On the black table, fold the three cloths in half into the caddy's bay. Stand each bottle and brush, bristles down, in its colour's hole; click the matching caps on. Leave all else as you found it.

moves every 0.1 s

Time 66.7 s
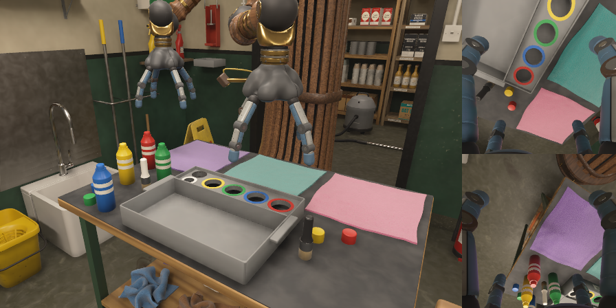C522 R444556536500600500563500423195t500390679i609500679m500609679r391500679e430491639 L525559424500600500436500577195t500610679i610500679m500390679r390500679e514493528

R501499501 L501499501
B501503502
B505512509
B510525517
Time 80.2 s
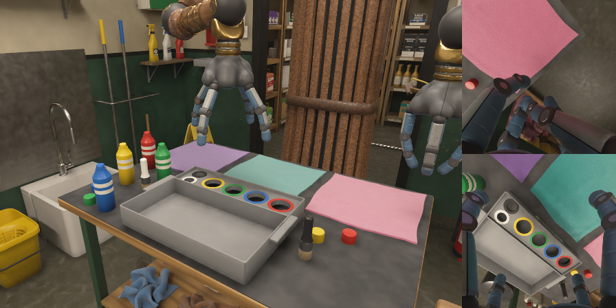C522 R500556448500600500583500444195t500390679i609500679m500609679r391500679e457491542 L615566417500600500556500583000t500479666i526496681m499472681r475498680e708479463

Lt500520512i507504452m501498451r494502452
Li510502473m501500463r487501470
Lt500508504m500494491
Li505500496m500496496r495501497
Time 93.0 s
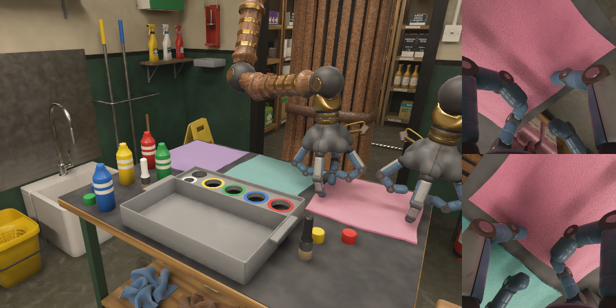C522 R569599449510599493444500417061t500461677i534500632m500542679r466500632e511538544 L614599419490599507556500583060t500539677i535500632m500459678r466500632e708498463

Lt500495504
Lt500495504
Lt500495503m500506501
Lt500492501m500506501
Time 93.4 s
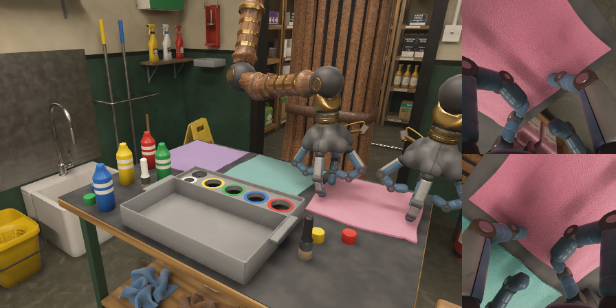C522 R569599449510599493444500417061t500461677i534500632m500542679r466500632e511538544 L614598419490599507556499583050t500532682i535500632m500463681r466500632e708498463

Lt500489499m500506501
Lt500486497m500506501
Lt500484495m499507500
Lt500483494m500509499
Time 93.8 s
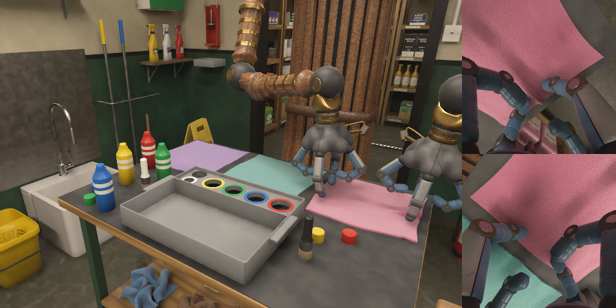C522 R569599449510599493444500417061t500461677i534500632m500542679r466500632e511538544 L614598419490599507556500583030t500518680i535500632m500468682r466500632e708498463

Lt500484493m499509498
Lt500484493m500510498
Lt500486493m500510497
Rt500509501m499494501 Lm500510497
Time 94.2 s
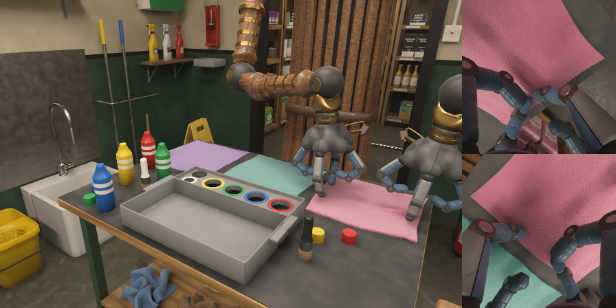C522 R569599449510599493444500417060t500461677i534500632m501541679r466500632e511538544 L613598418489599506556501583009t500499671i535500632m500471682r466500632e708498463

Rt500505504 Lm500511496
Rt500505504
Rt500505503m499494501 Lm499511496
Rt500508501m500494501 Lm499510497
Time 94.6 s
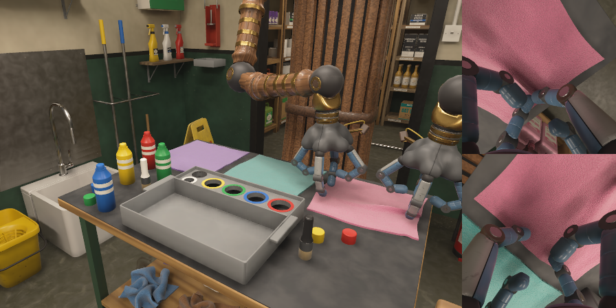C522 R569598449510599494444500417049t500468682i534500632m500537681r466500632e511538544 L614599419489599506556501583000t500497670i535500632m501478680r466500632e708498463

Rt500511499m500494501 Lm499510497
Rt500514497m500494500 Lm499510496
Rt500516495m500492499 Lm499511495
Rt500517494m500491499 Lm499511495
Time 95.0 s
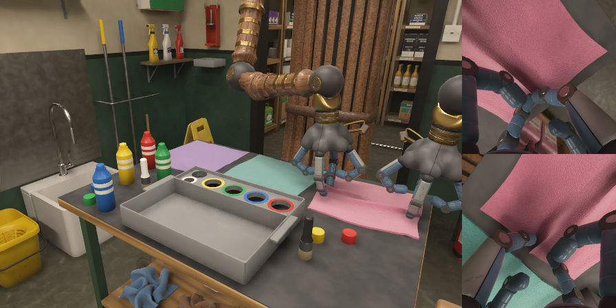C522 R569598449510599493444500417029t500483680i534500632m501531681r466500632e511538544 L614599419489599507556500583000t500498670i535500632m501480679r466500632e708498463

Rt500516493m499492498
Rt500516493m499491498 Lm499511495
Rt500514493m499490497
hold
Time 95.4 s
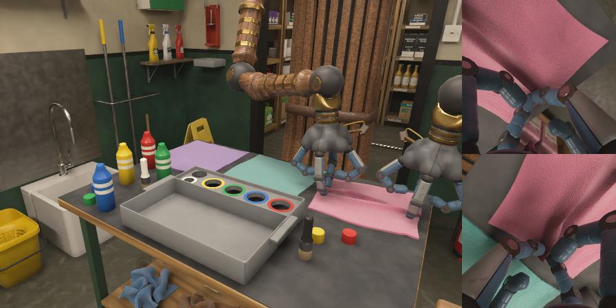C522 R569598449509599493444499417005t500501671i534500632m501526681r466500632e511538544 L614599419490599507556500583000t500498671i535500632m501481680r466500632e708498463

Rm499490497
Rm499490496 Lm499512494
hold
Rm499489496
hold
hold
Rm499489495
Rm499488495
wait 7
Lt500507505m499500499
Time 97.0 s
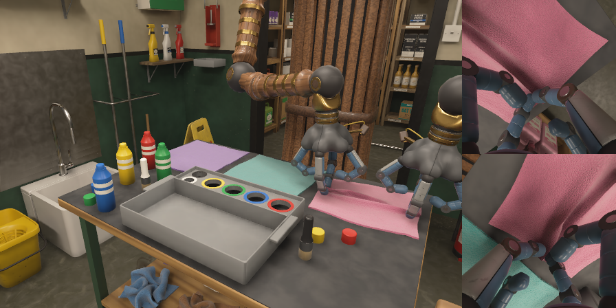C522 R569598448509599493444499417002t500502671i534500632m501523681r466500632e511538544 L614599419490599507556500583000t500498671i535500632m501481680r466500632e708498463

Lt500510503
Lt500510503
Lt500510503
Lt500510502m499500500
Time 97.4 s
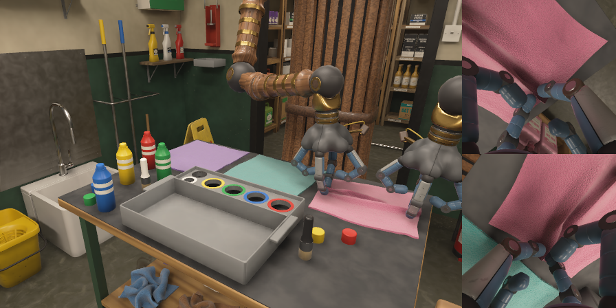C522 R569598449509599493444499417002t500502671i534500632m501523681r466500632e511538544 L614599419490599507556500583011t500511676i535500632m501480679r466500632e708498463

Lt500510502
Lt500510502
Lt500510501
Lt500510501
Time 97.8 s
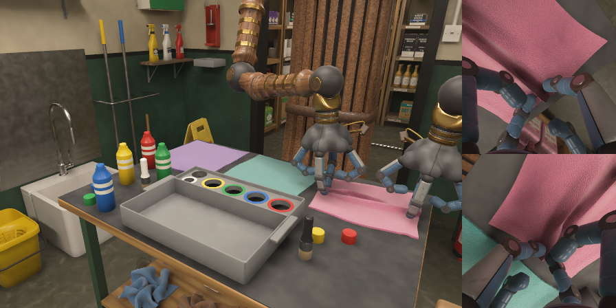C522 R569598449509599493444499417002t500502671i534500632m501523681r466500632e511538544 L614599419490599507556500583024t500524677i535500632m501480679r466500632e708498463

Lt500510501
Lt500510500
Lt500510500
Lt500508499
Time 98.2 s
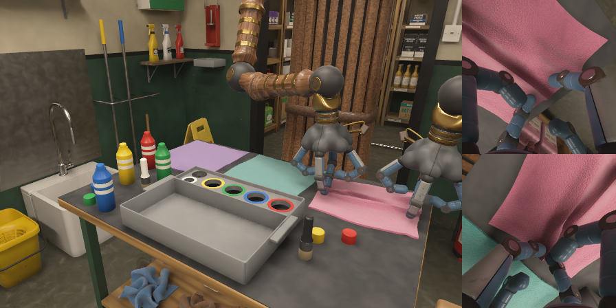C522 R569598449509599493444499417002t500502671i534500632m501523681r466500632e511538544 L614599419490599507556500583036t500535677i535500632m501480679r466500632e708498463

L500500502499500500500
L500500502498500501500
Rm499488495 L501501502497500502500e504498503
L501501501497500502500e505494499
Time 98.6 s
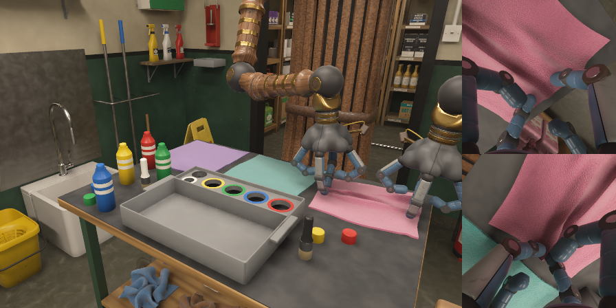C522 R569598449509599493444499417002t500502671i534500632m501523681r466500632e511538544 L614599419488599504556504583038t500538676i535500632m501480679r466500632e709498464

Le503495497
Rm499488494 Lt500501501
hold
hold
Lt500495504
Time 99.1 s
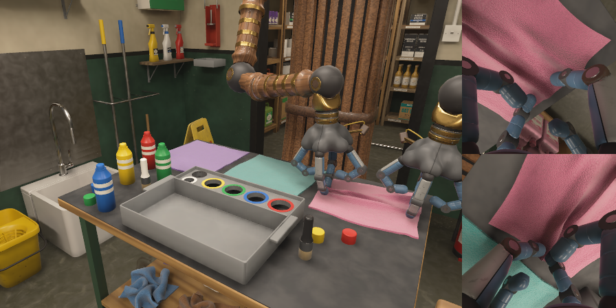C522 R569598449510599493444499417001t500501671i534500632m501522681r466500632e511538544 L614599419487599503556504583038t500538676i535500632m501480679r466500632e710496464

hold
L500501501t500495504
Lt500495504
Lt500493502
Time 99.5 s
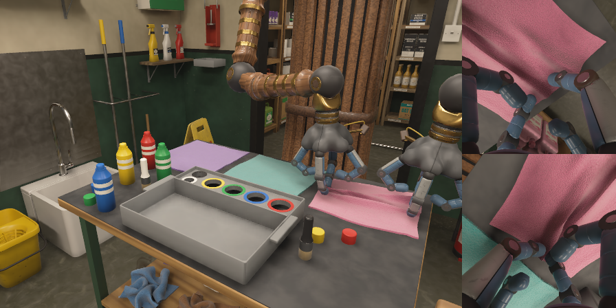C522 R569598449509599493444499417001t500501671i534500632m501522681r466500632e511538544 L614598420488599504556503583033t500533682i535500632m500480679r466500632e710496463

L498504499498500501500t500490500
Lt500487498
Lt500485496
hold
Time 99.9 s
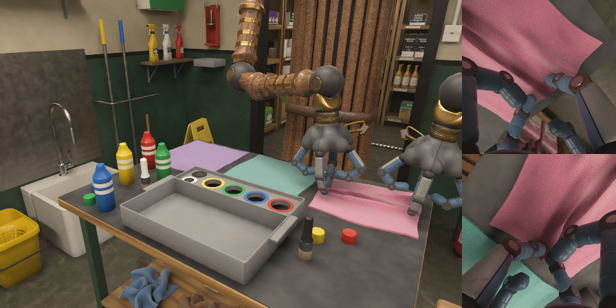C522 R569598449509599493444499417001t500501671i534500632m501522681r466500632e511538544 L615598420489599505556502583029t500528683i535500632m500480679r466500632e710496463

hold
hold
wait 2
L497504497
hold
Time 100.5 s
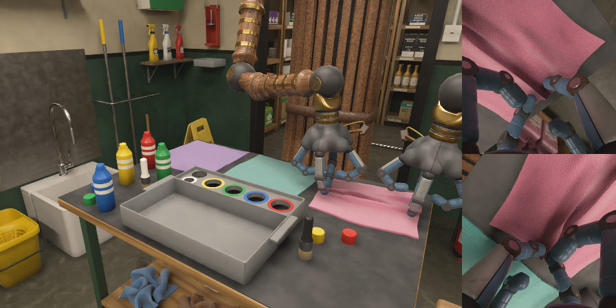C522 R569598449510599493444499417001t500501671i534500632m501522680r466500632e511538544 L614598419489599505556503583022t500522681i535500632m500480679r466500632e709496463

L498503499
L498501500t500495498
hold
hold
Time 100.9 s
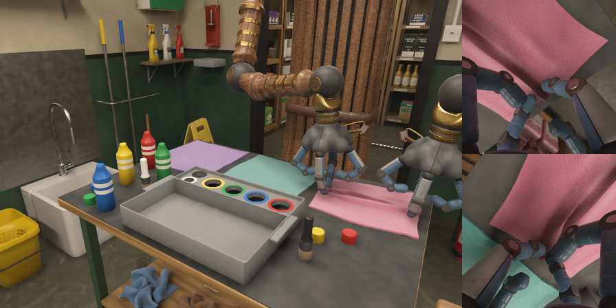C522 R569598449510599493444499417001t500501671i534500632m501522680r466500632e511538544 L614598419488599503556504583019t500519680i535500632m500480679r466500632e710496463

hold
Lt500484493m500506500
Lm500509496
Lt500484493m500510495
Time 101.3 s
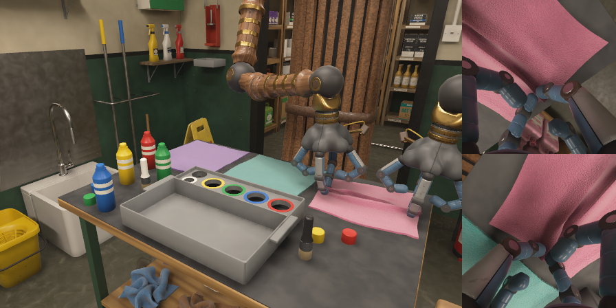C522 R569598449510599493444500417001t500501671i534500632m501522680r466500632e511538544 L614599419487599503556505583002t500506674i535500632m500484678r466500632e710496464

Lt500490495m500512494
Lm500511495
Lm500511495
Lm500512494
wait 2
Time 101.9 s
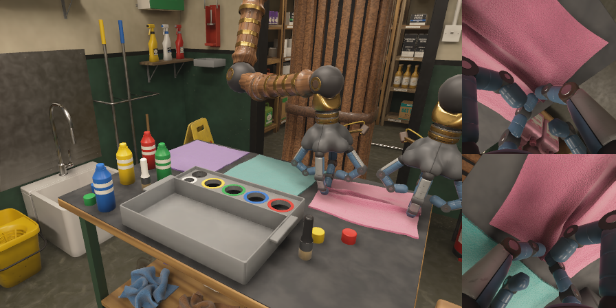C522 R569598449510599493444499417001t500501671i534500632m501522680r466500632e511538544 L614599419487599503556505583001t500504675i535500632m500484679r466500632e710496464

L500497501498500501500e503494498
L500495501497500502500e506490498
L500496502e505493499
L500498502499500501500
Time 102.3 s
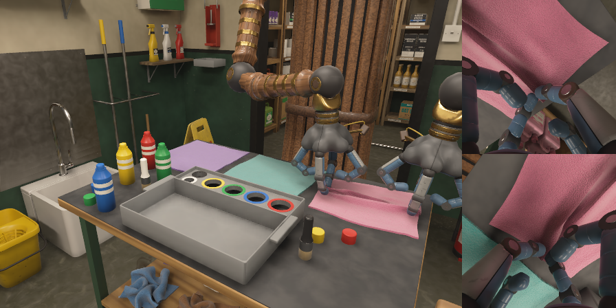C522 R569598449510599493444499417001t500501671i534500632m501522680r466500632e511538544 L614597419485599500556508583001t500504675i535500632m500484679r466500632e712494464

hold
hold
Lt500510502m500496500
Lt500510503
Lt500510502
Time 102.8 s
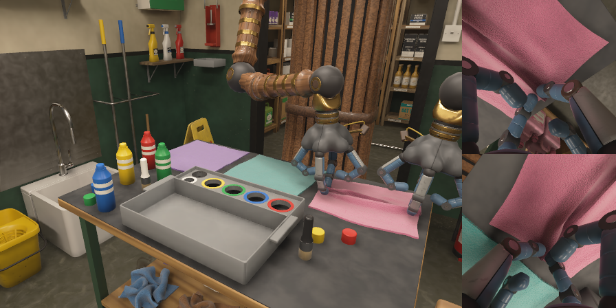C522 R569598449510599493444499417001t500501671i534500632m501522680r466500632e511538544 L614597419485599500556509583009t500511676i535500632m500483678r466500632e712494464

Lt500510502
Lt500510502
Lt500510501
Lt500510501
